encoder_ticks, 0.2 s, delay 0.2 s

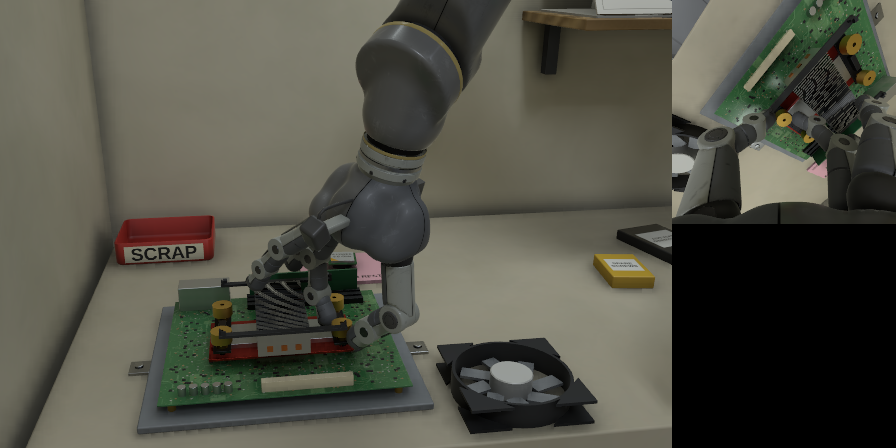R joints -47 30 -28 124 15 17 11, 540 156 62, 29 -4 -96, 94 -15 29, 21, tips 0 -24 175, 30 100 174, 0 21 178, -30 103 172. Torso joints 764. Base. Camera 202 707 398, 50 -80 -34, -85 -53 0
1515,2393,1735,3465,2224,2236,2172,21,0,-24,175,30,100,174,0,21,178,-30,103,172,764,0,0,2048

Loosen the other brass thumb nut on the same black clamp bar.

1416,2431,1642,3444,2236,2286,2291,23,0,-24,175,30,100,174,0,21,178,-30,104,172,764,0,0,2048
